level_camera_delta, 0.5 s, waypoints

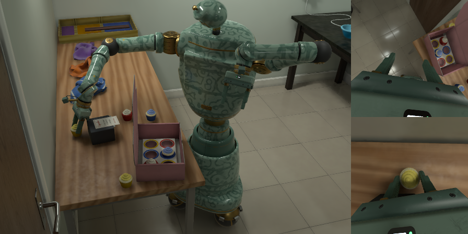R -465 1040 1446, -33 92 -20, -50 1 87, 51. L 239 778 1260, -24 86 -44, -88 0 47, 74. Base. Camera 1083, 1 56 83, 100 -1 0

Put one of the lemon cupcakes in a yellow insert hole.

R539405513500487501498 L500500500500500500500
